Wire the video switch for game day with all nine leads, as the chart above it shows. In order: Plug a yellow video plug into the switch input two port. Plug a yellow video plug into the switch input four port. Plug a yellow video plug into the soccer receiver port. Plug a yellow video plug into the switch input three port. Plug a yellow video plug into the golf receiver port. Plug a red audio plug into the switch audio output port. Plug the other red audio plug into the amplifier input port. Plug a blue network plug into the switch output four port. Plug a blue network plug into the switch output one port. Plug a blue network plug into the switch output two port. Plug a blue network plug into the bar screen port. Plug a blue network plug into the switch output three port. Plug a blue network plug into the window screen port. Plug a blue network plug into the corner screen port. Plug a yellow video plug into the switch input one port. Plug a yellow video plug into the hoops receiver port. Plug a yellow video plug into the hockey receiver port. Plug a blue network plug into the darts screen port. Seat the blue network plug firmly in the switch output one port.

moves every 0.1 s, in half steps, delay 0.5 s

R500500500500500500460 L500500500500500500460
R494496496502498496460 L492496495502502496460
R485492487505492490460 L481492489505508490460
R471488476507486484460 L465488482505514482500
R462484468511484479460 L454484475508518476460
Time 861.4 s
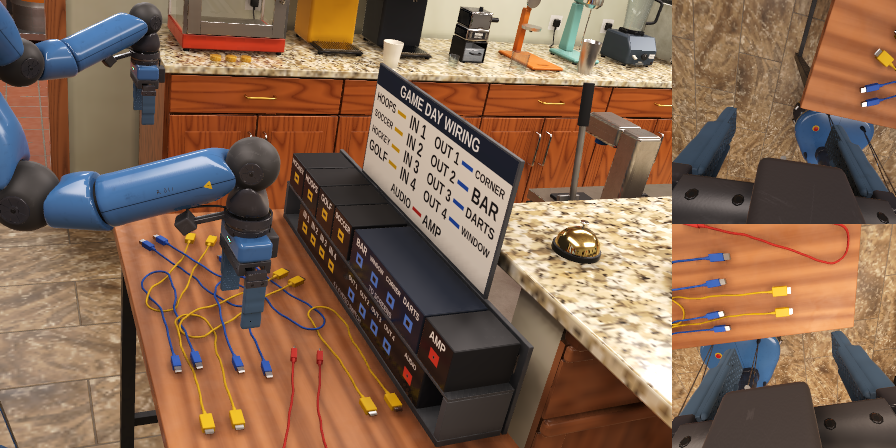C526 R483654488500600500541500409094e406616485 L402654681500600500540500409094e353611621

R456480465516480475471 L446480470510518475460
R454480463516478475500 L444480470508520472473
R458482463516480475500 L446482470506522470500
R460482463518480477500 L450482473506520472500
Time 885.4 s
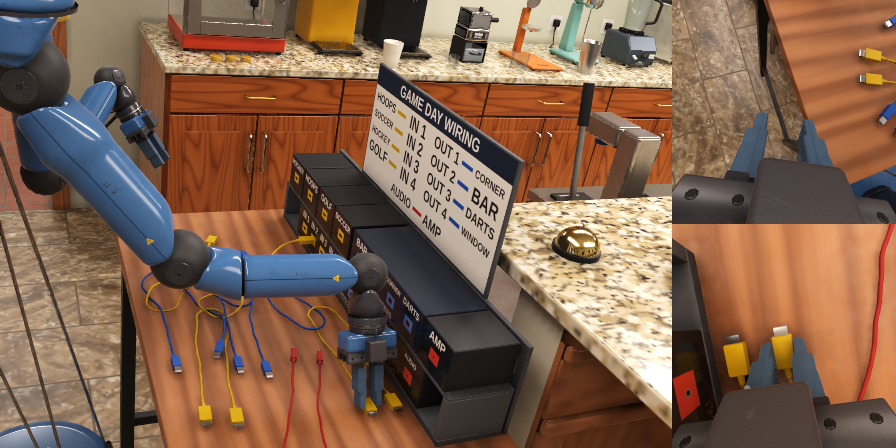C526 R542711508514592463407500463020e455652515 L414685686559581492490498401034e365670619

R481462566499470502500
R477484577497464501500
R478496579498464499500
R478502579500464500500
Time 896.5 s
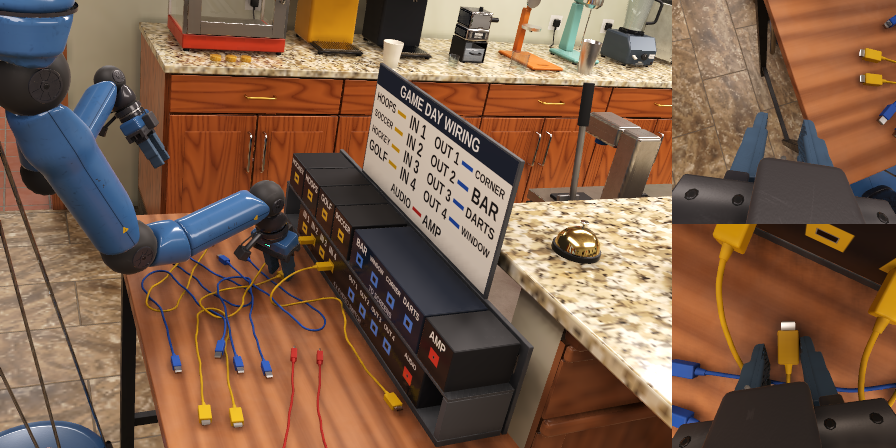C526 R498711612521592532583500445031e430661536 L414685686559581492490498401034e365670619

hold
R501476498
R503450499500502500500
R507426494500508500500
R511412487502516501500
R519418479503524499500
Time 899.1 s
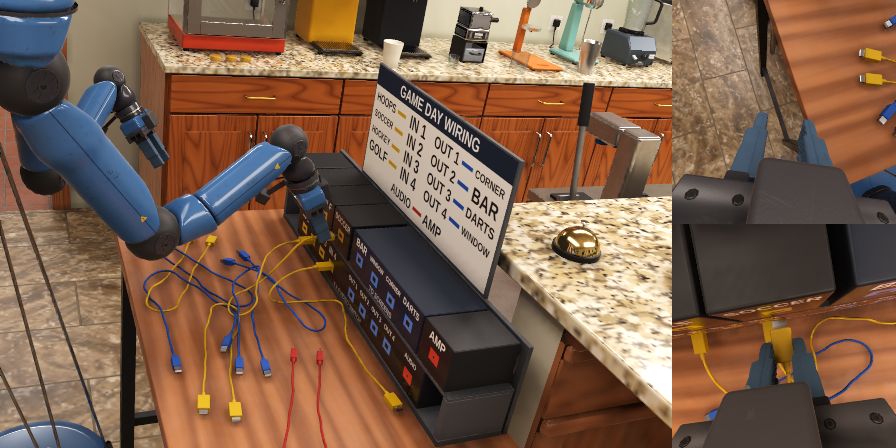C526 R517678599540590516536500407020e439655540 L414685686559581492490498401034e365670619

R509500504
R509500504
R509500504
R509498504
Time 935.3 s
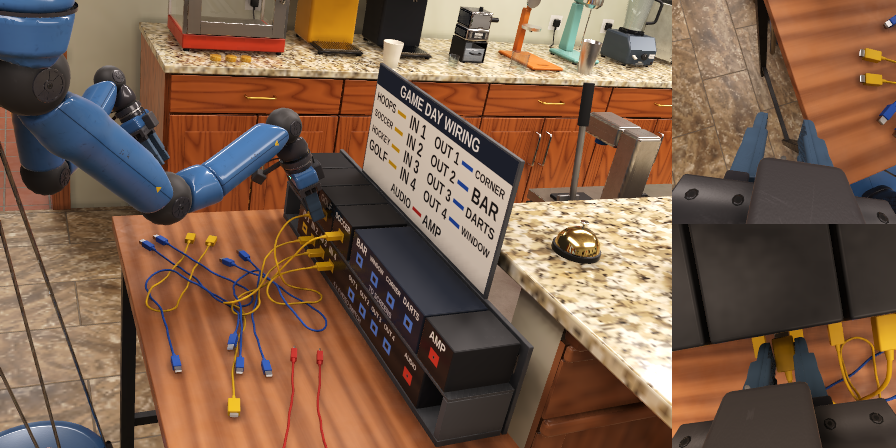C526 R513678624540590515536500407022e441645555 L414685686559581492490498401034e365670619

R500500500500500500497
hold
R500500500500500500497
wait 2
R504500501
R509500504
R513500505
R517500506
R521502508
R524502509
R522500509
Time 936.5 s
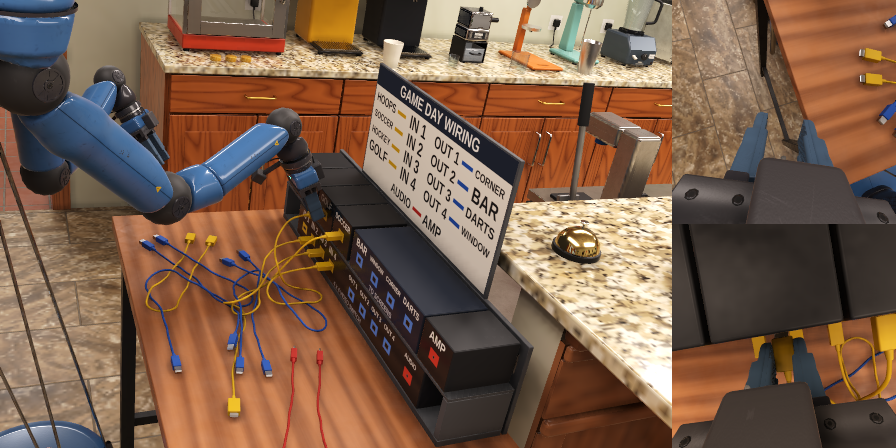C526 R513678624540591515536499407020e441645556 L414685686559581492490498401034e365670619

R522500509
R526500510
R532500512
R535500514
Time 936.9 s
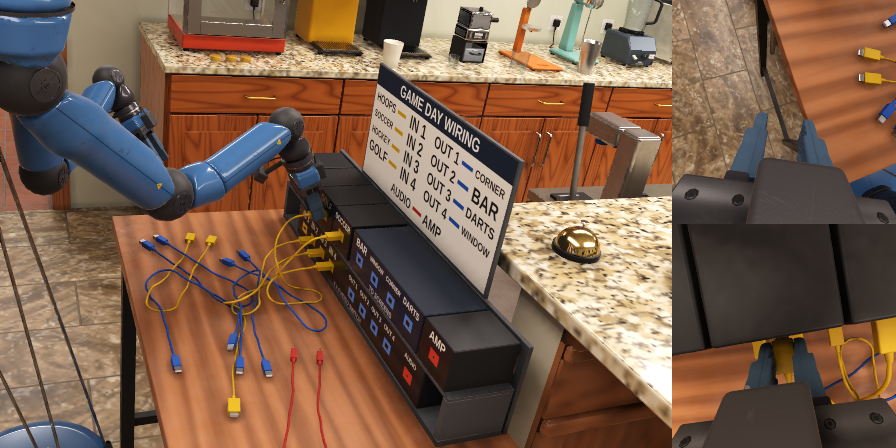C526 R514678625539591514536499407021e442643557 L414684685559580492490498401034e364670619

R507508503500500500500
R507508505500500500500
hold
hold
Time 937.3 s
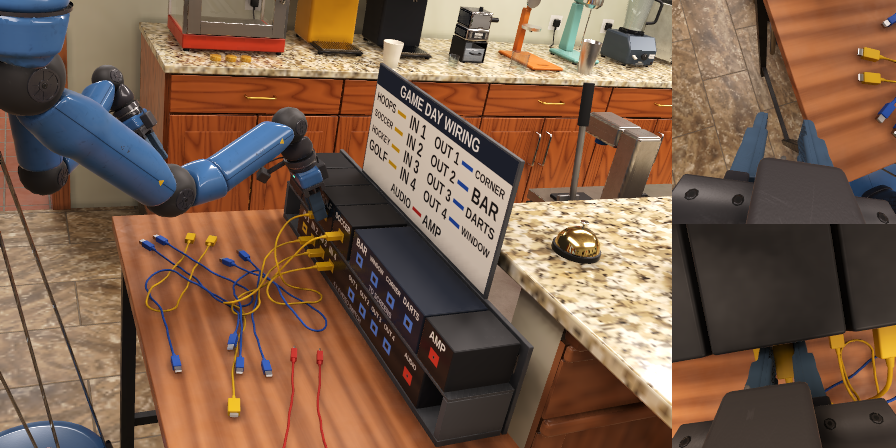C526 R514678625538592514536499407020e444641557 L413684685559580492490498401034e364670619

R511508504
hold
hold
R507506505
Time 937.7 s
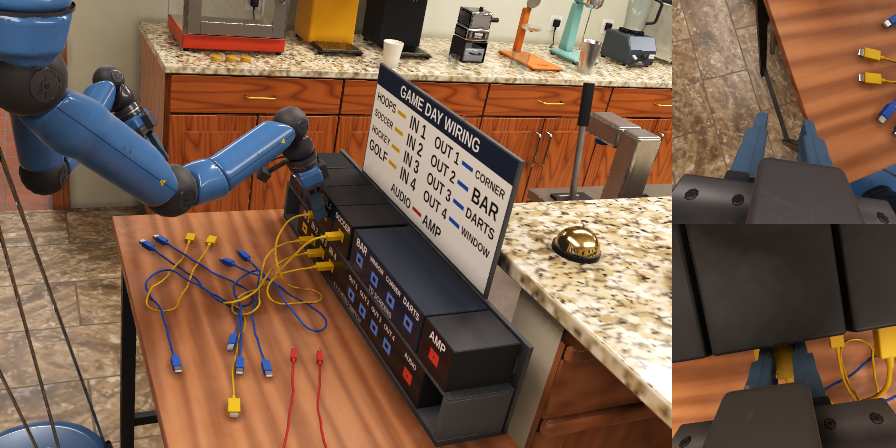C526 R514678625537592513536499407020e443642557 L414684685559581492490498401034e365670619

R503506503500500500510
R503506503500500500508
hold
hold
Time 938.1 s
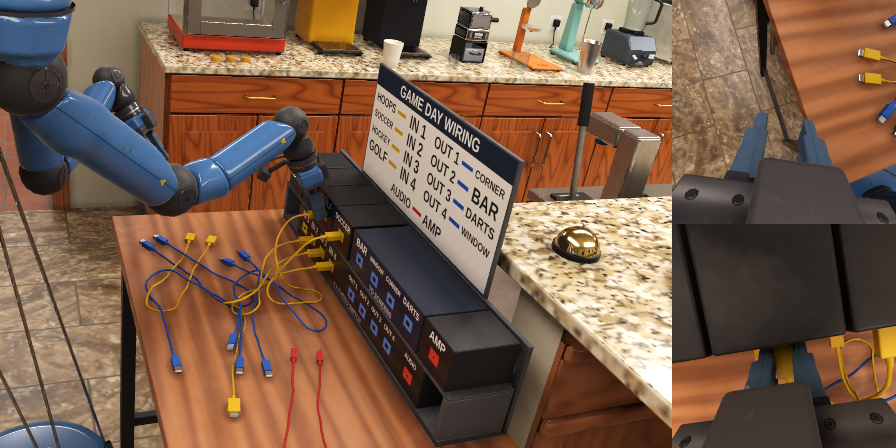C526 R514678625537592513536499407020e443642557 L414684685559580492490498401034e365670619

hold
hold
hold
R500504500
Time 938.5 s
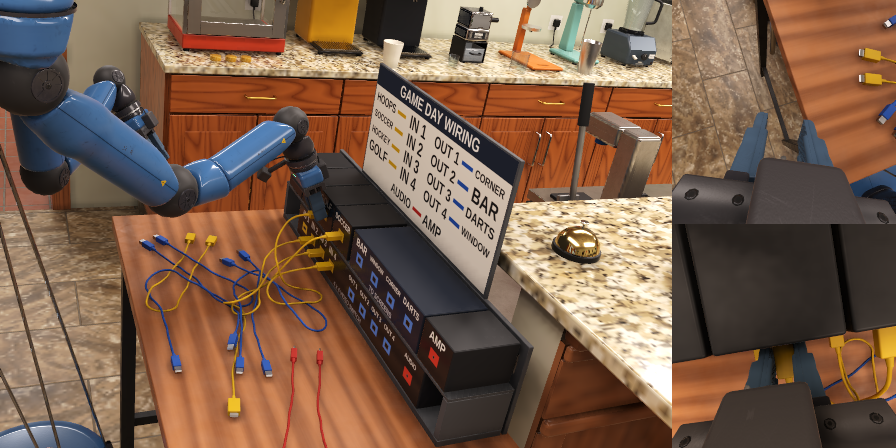C526 R514678625537592513536499407020e443642557 L414684685559581492490498401034e365670619

R496504499
hold
hold
R499498497501500498497
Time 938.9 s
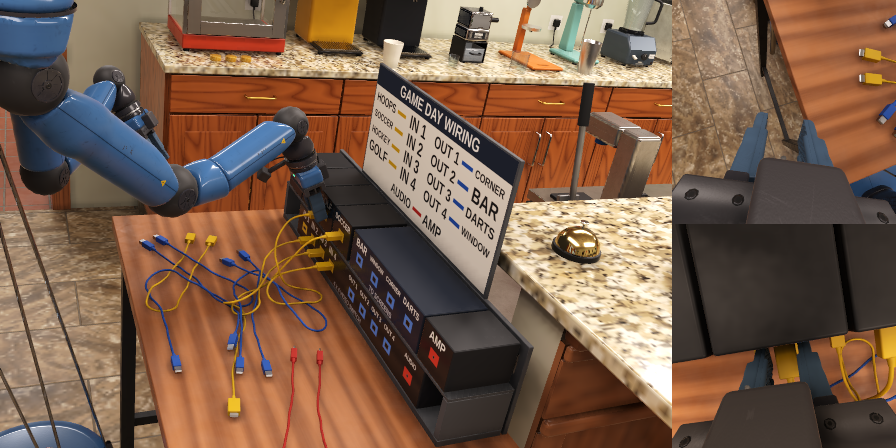C526 R514678625537592513536499407028e443642557 L414685686559581492490498401034e365670619

hold
R500500500500500500500
hold
R500500500500500500497
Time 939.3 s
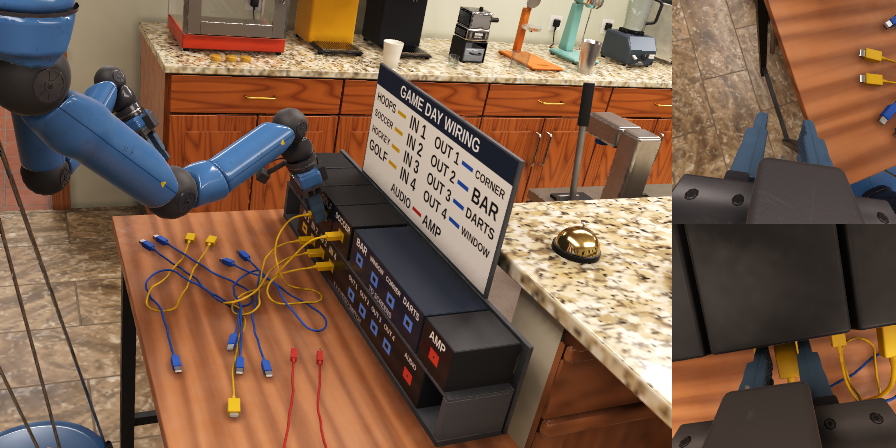C526 R514679625537592513536499407028e443643557 L414685686559581492490498401034e365670619

hold
R500498500500500500497
hold
R499498502500500500497
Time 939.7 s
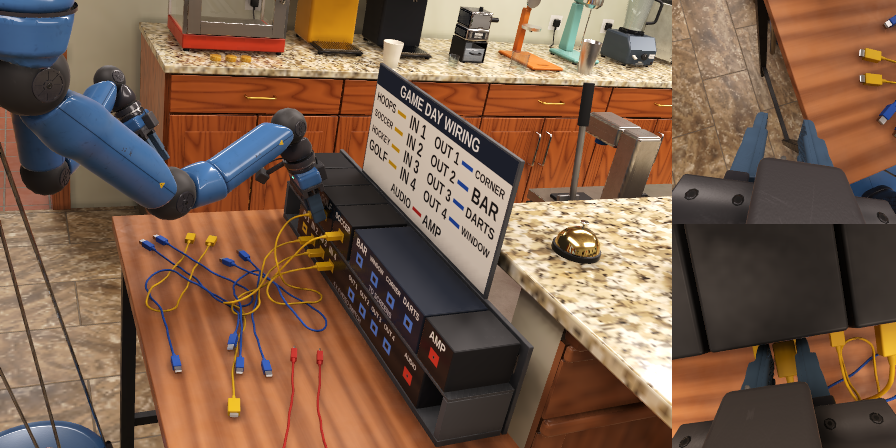C526 R514679625537592513536499407025e442643557 L414685686559581492490498401034e365670619

hold
R500498500500500500497
R500498500500500500497
hold
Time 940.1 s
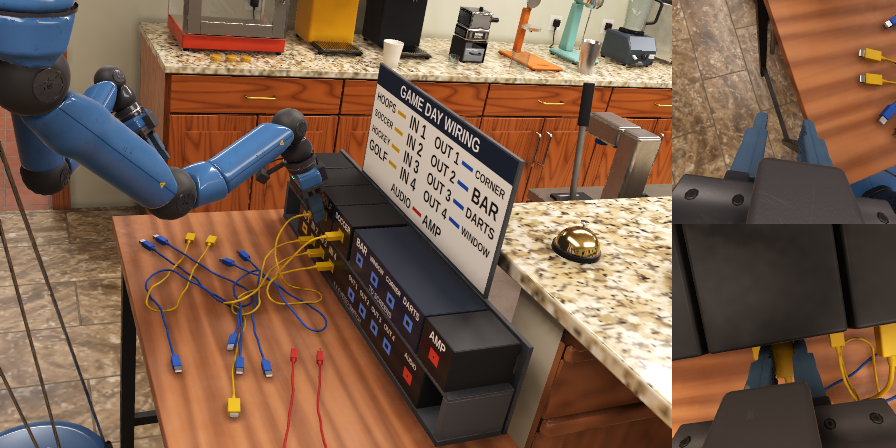C526 R514679625537592513536499407020e442643557 L414685686559581492490498401034e365670619

R499498502500500500497
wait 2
R503498503
R507500505
R511500504
R517500506
R521500508
R522500511
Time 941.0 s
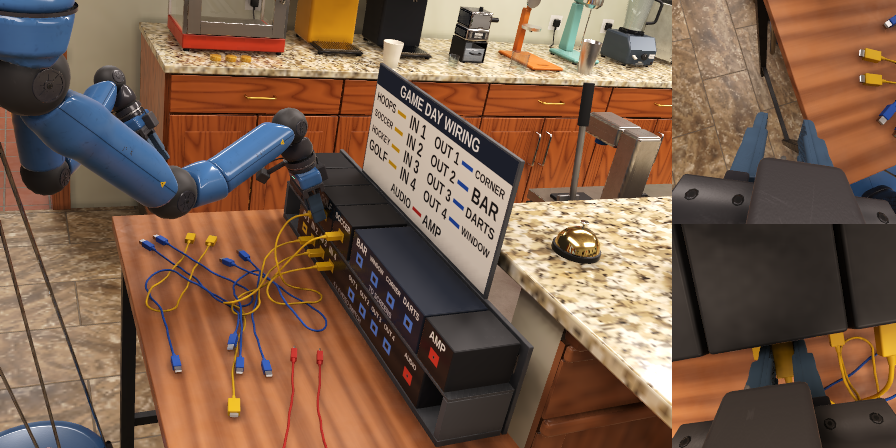C526 R514679625537592513536499407020e443642557 L414685686559581492490498401034e365670619

R525502512
R529502513
R534502513504500495500
R539502515
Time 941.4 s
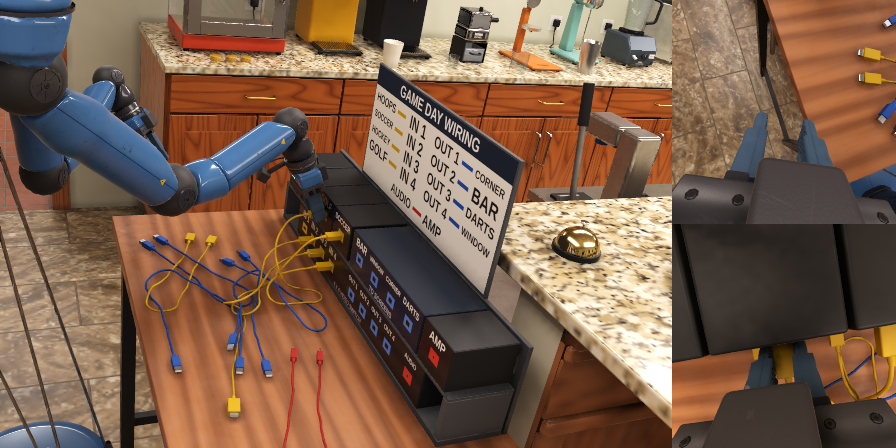C526 R514679625536592512536498407021e444641558 L413684685559580492490498401034e364670619

R509508505500500500500
hold
hold
hold
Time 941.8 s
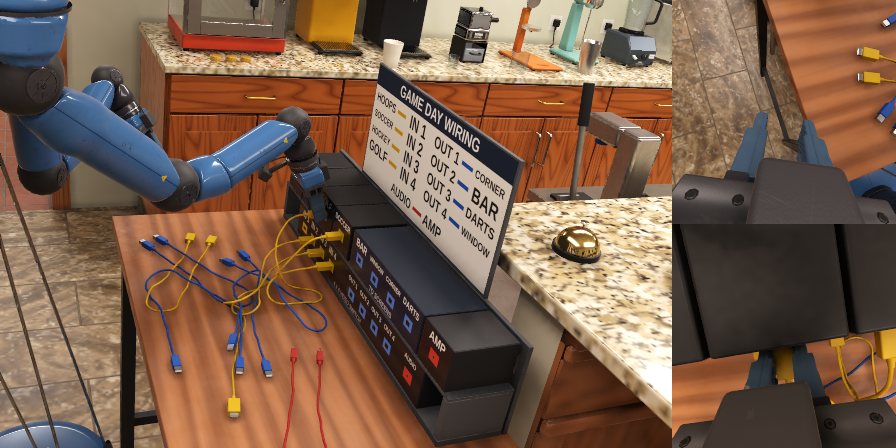C526 R514679625535593512536498407020e445639559 L413684685559580492490498401034e364670619

hold
hold
R510508506500500500490
R509508505500500500510
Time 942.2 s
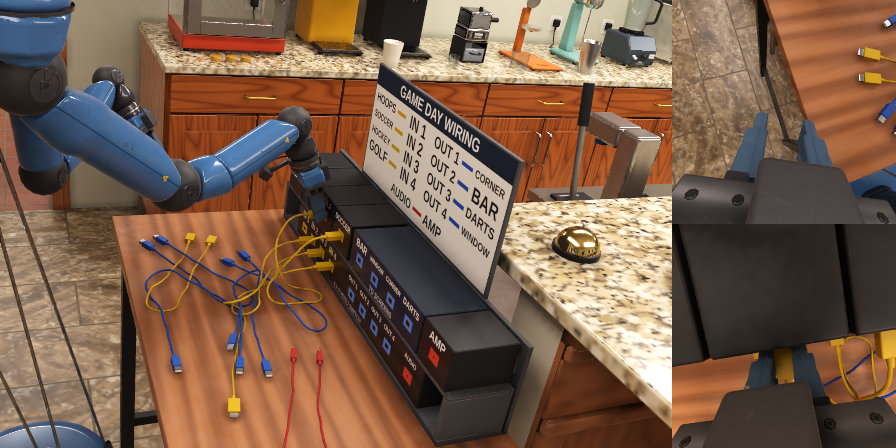C526 R514679625534594511536498407020e445640558 L414684685559581492490498401034e365670619

R509508505501500498508
hold
hold
hold
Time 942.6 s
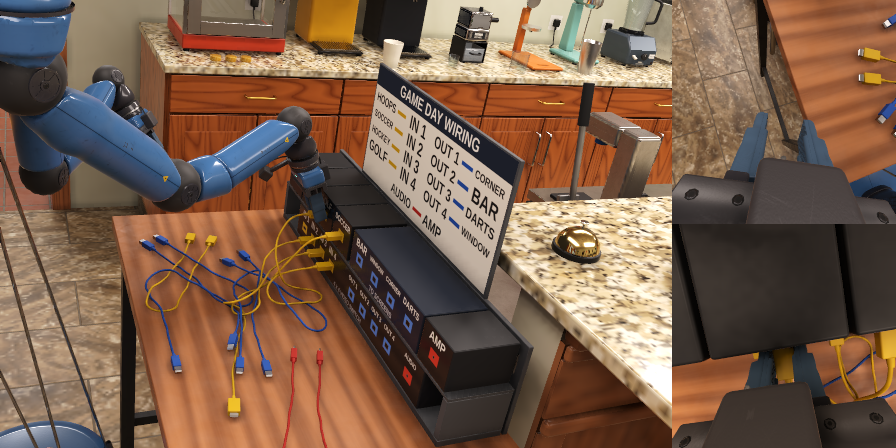C526 R514679625534593511536498407020e445640559 L414684685559580492490498401034e365670619

R502508505
R499508504
hold
hold
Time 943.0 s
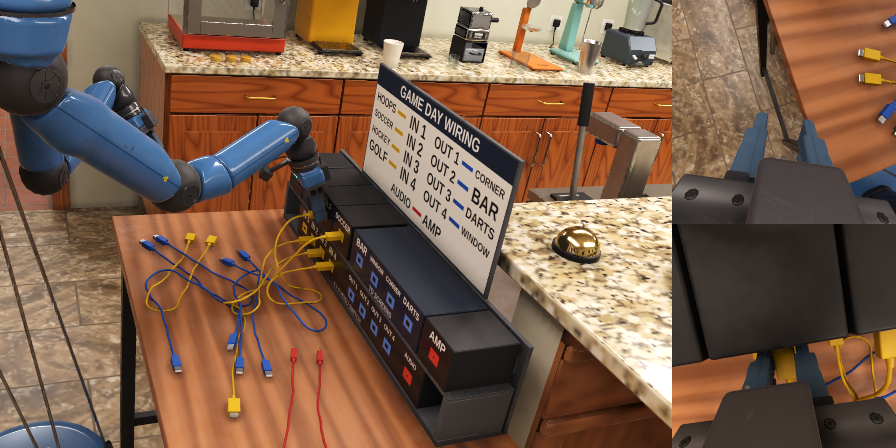C526 R514679625534593511536498407028e445640558 L414684685559580492490498401034e365670619

hold
R501504498500500500472
hold
hold
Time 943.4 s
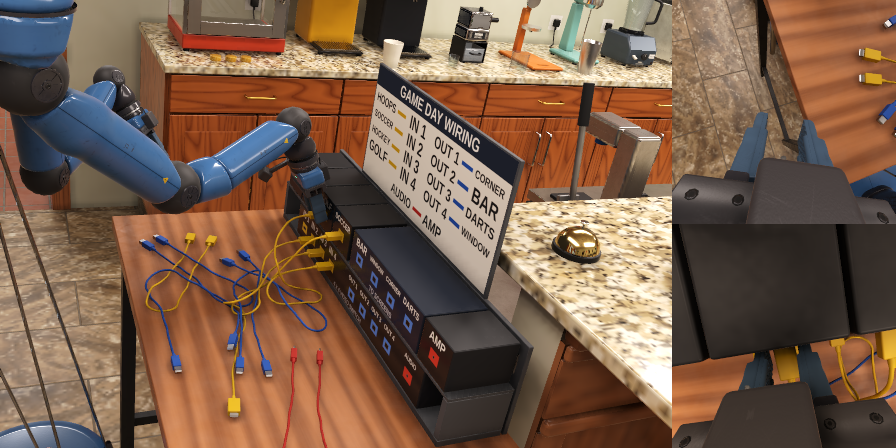C526 R514680626534593511536498407028e444641558 L414685686559581492490498401034e365670619

hold
hold
hold
hold
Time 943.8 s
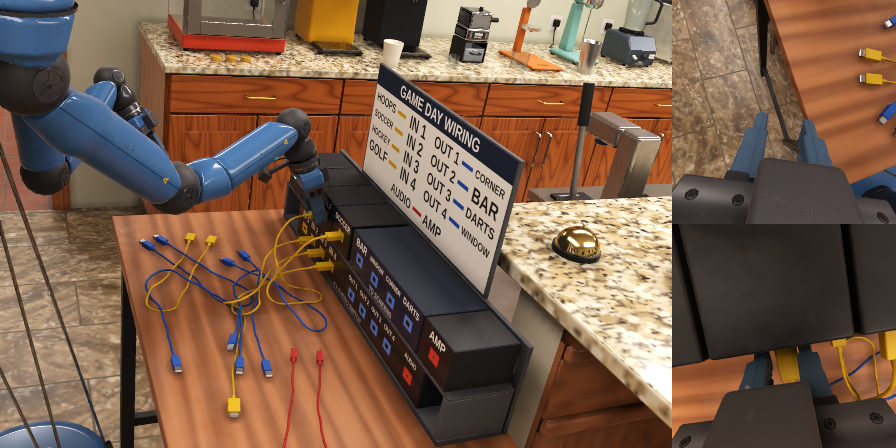C526 R514680625535593512536498407028e444641558 L414685686559581492490498401034e365670619

hold
hold
R503500503506500490500
R509500505512500481500
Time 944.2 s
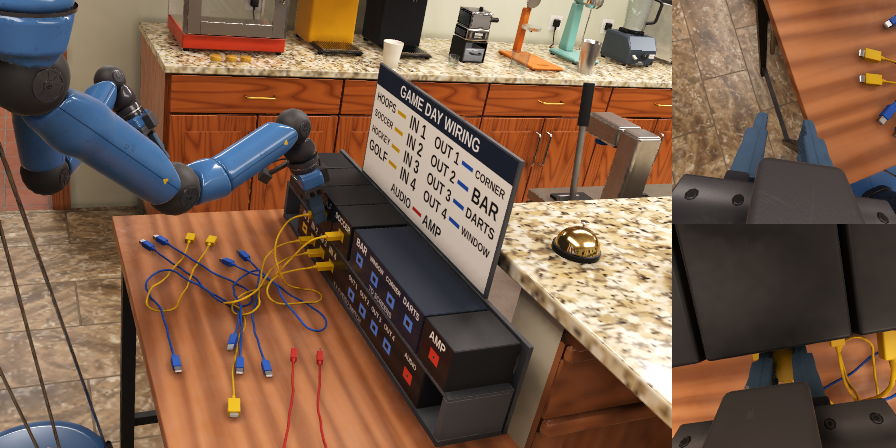C526 R514680625535593511536498407020e444641558 L414685686559581492490498401034e365670619

R512498507510500487500
R516496508
R520496510
R524496511
R529496513
R533496515
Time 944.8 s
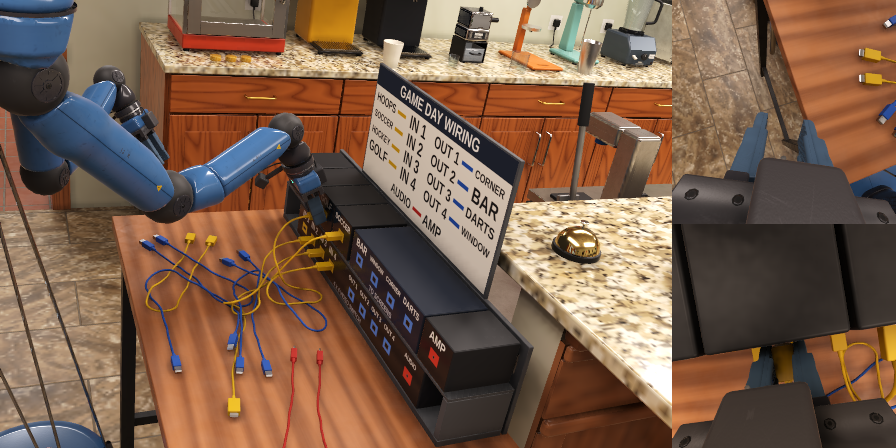C526 R514681625541590516536500407020e441645555 L414684685559580492490498401034e365670619

R538496517
R507506505500500500500
hold
hold
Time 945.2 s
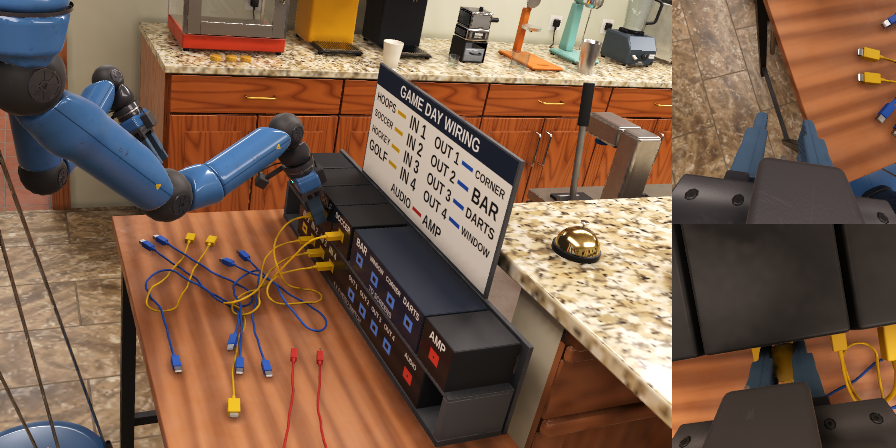C526 R514681625540590515536500407020e442643556 L413684685559580492490498401034e364670619

hold
hold
hold
R503504503500500500500 B500500500
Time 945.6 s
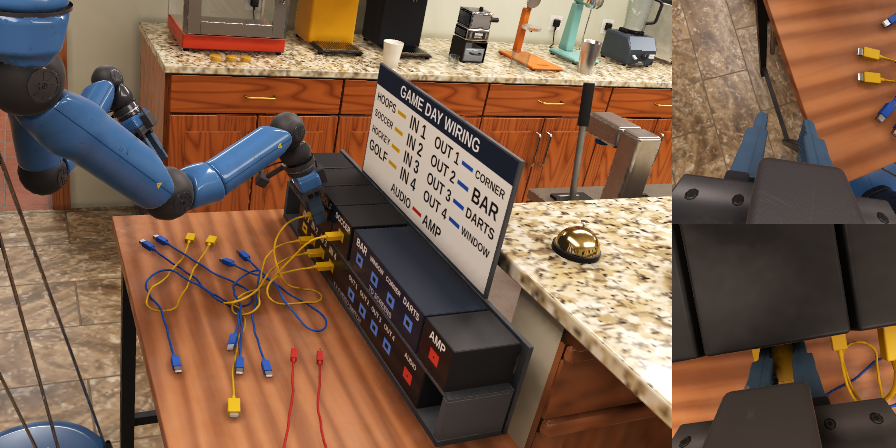C526 R514681625539591514536499407020e442644556 L414684686559581492490498401034e365670619

hold
hold
hold
R503504503500500500510
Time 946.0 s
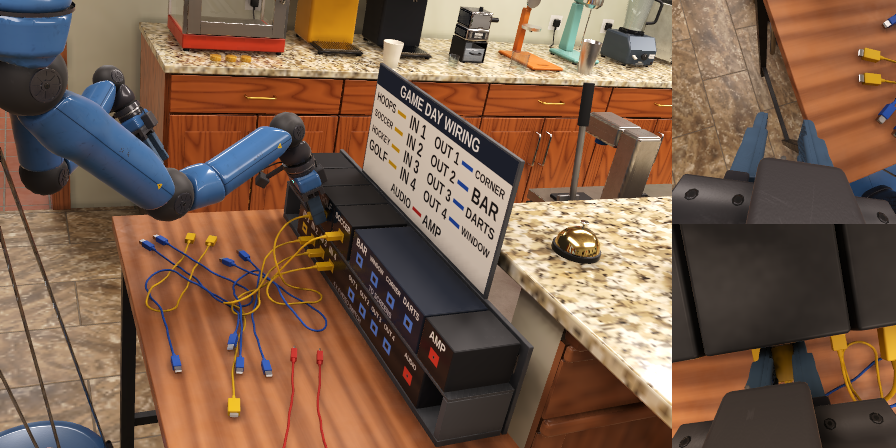C526 R514681625540591514536499407020e442644556 L414684685559580492490498401034e365670619

R503504503500500500507
hold
hold
hold
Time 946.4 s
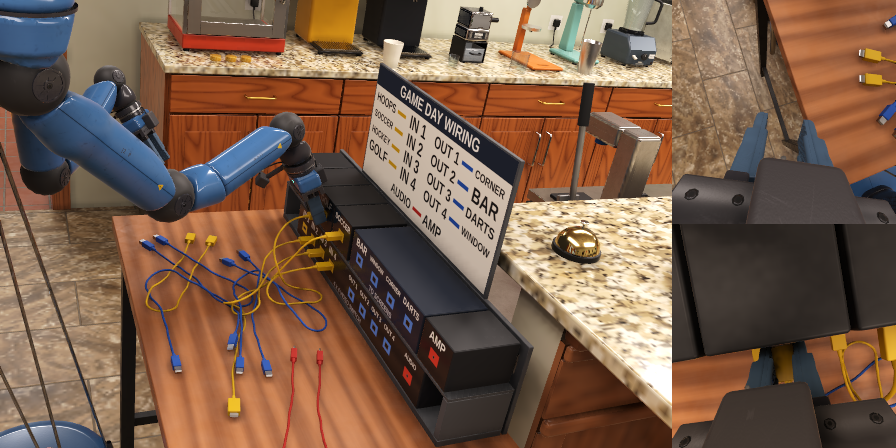C526 R514681625540591514536499407020e442644556 L414684685559581492490498401034e365670619

hold
hold
R502504501
R498504499
R493498497501500498500
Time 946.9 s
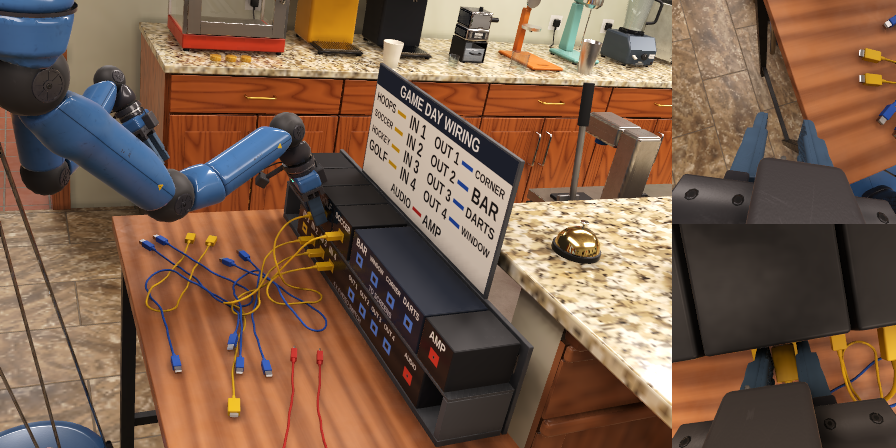C526 R514681625540591514536499407026e442644556 L414684686559581492490498401034e365670619

R489490496
R487486495501500498500
R489488496501500498500
hold
hold
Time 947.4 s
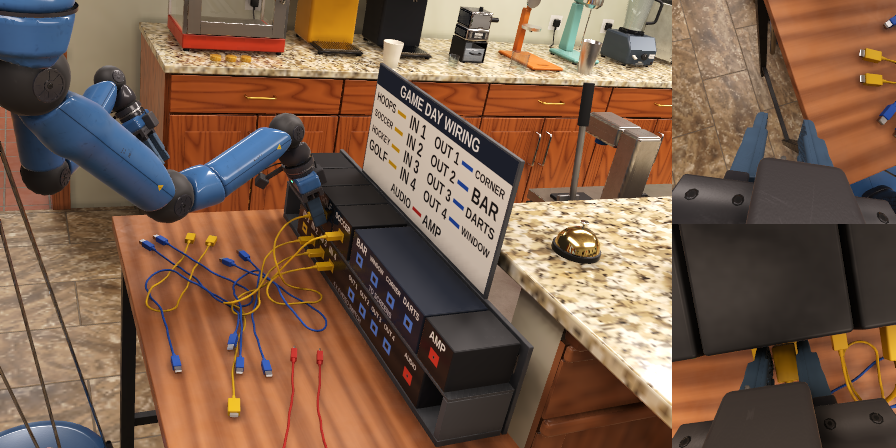C526 R514681625540590515536499407027e441645556 L414685686559581492490498401034e365670619

hold
hold
hold
R501498498
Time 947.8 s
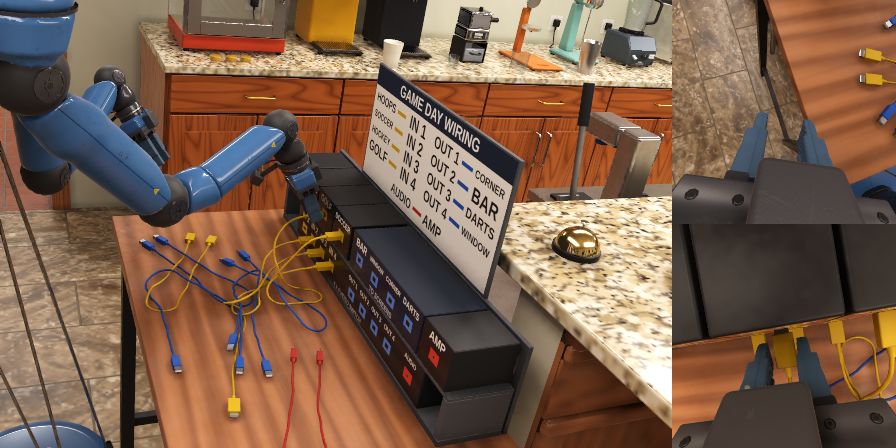C526 R511679624541590515536499407027e440646555 L414685686559581492490498401034e365670619

R502498501
R502498501
hold
hold
R501498498502500501500
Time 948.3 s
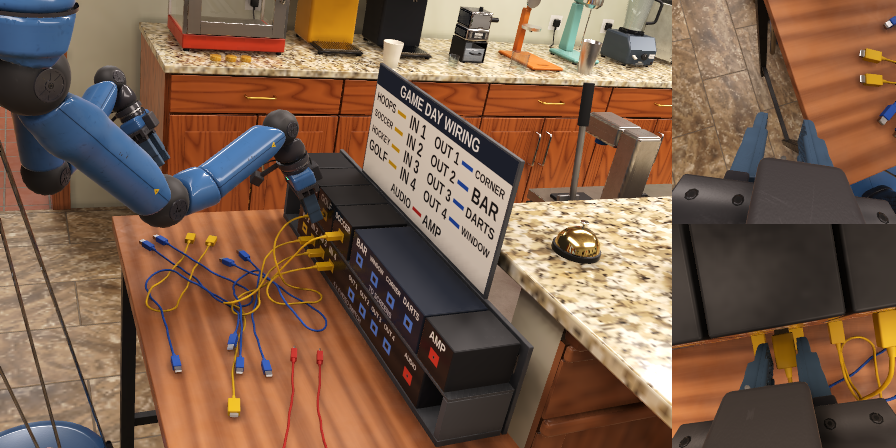C526 R512679624541590515536499407027e440646555 L414685686559581492490498401034e365670619

R501498498502500501473
hold
hold
hold
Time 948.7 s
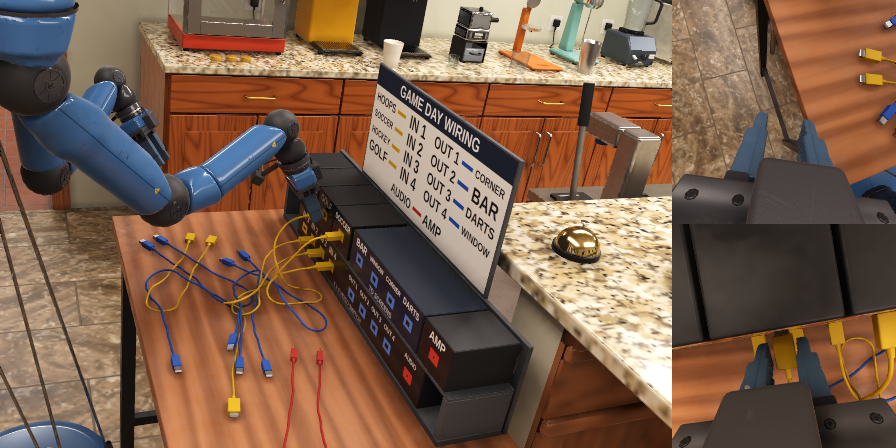C526 R512679624541590515536499407027e440646555 L414685686559581492490498401034e365670619

hold
hold
hold
hold
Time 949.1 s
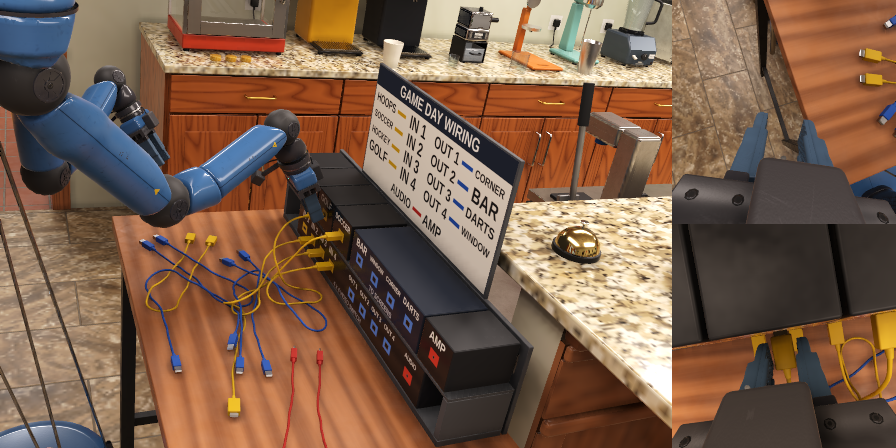C526 R512678624541590516536500407027e440646554 L414685686559581492490498401034e365670619

R504498501
R507498503
R511498504
R517500506
R521500508
R525500508503500497500
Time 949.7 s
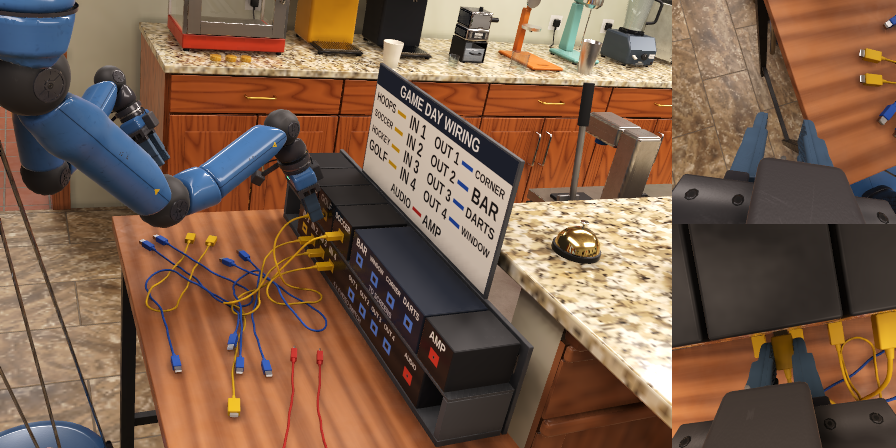C526 R512678624541590516536500407020e440646555 L414685686559581492490498401034e365670619

R529500509
R526500510
R531500510
R534500511
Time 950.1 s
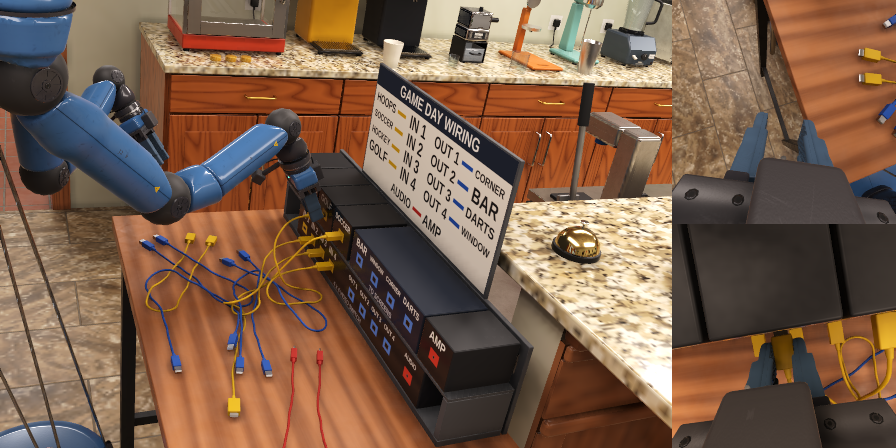C526 R512678624540591515536500407020e441645556 L414684685559580492490498401034e365670619

R540500513
R507508503500500500500
R507508503
hold
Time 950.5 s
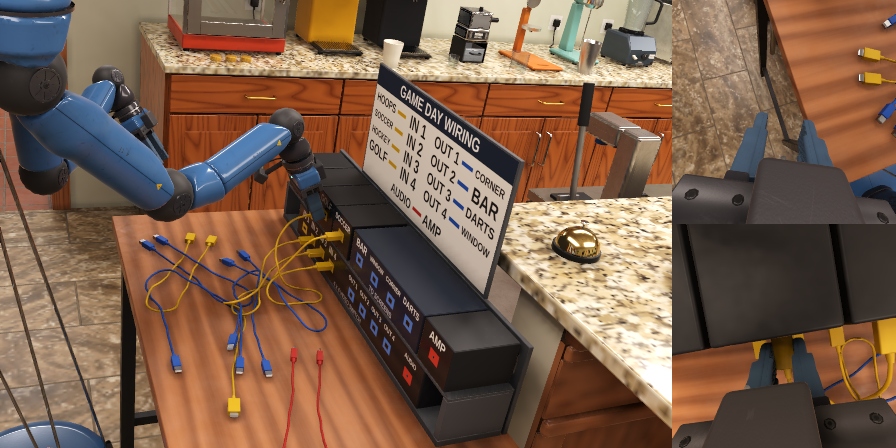C526 R513678625538591515536500407020e442643556 L413684685559580492490498401034e365670619

R509508504
hold
hold
R506508502
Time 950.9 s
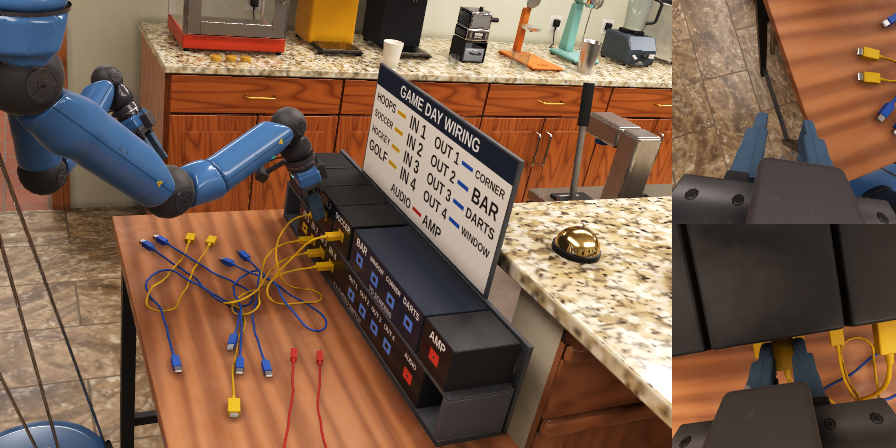C526 R513678625537592514536500407020e442643556 L414684686559581492490498401034e365670619

R504508501500500500514
hold
hold
R502506501
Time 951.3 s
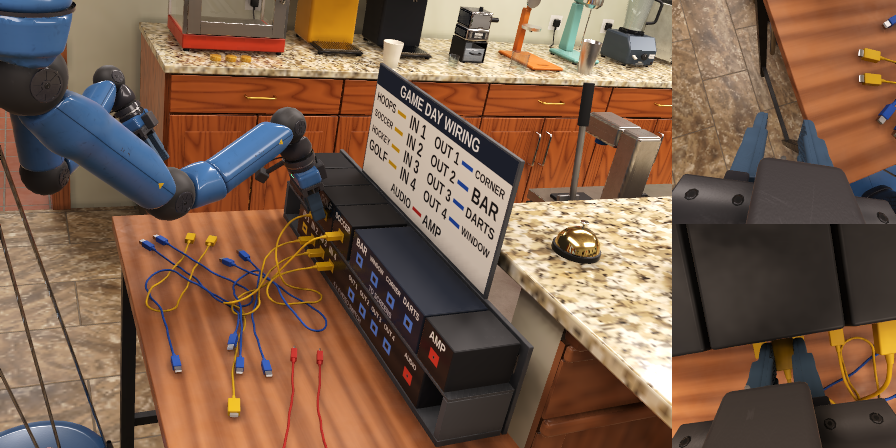C526 R513678625537592514536500407020e443643556 L414684685559580492490498401034e365670619

R498496499
R490478494
R481460482501498498491
R482462452501486496500
